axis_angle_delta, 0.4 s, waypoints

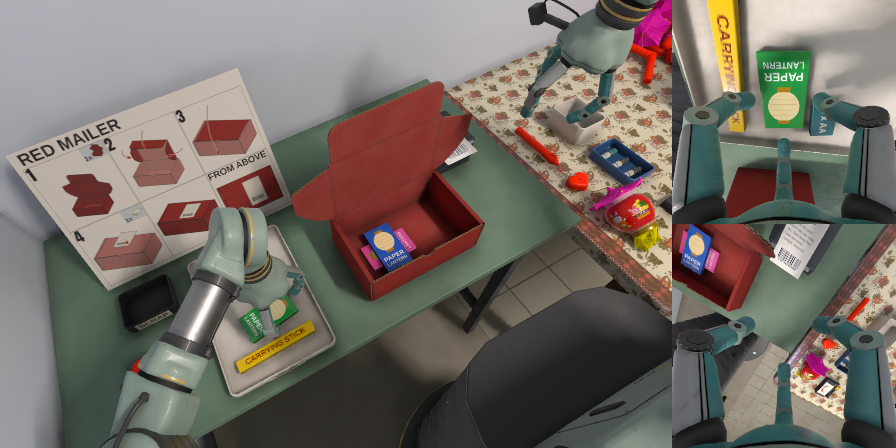R 487 -214 252, 15 15 -98, 5 -99 -15, 74, tips 0 -45 146, 39 23 146, -39 23 146. L 479 329 36, 0 0 -100, 77 64 0, 73, tips 0 44 146, 39 -22 147, -38 -22 146. Base. Camera 163 302 707, 52 -19 -83, -45 -89 -8

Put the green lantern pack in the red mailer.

right position: 0.0 0.0 0.0; rotation: 0.94 -0.29 -0.16 0.1; gripper: 7.4; thumb: 0.0 0.0 0.0; index: 0.0 0.0 0.0; middle: 0.0 0.0 0.0
left position: 0.0 0.0 -1.9; rotation: -0.01 -0.59 -0.81 0.4; gripper: 4.6; thumb: 0.0 -0.9 -0.1; index: -1.0 0.6 -0.2; middle: 0.8 0.5 0.0
base: 0.0 0.0 0.0
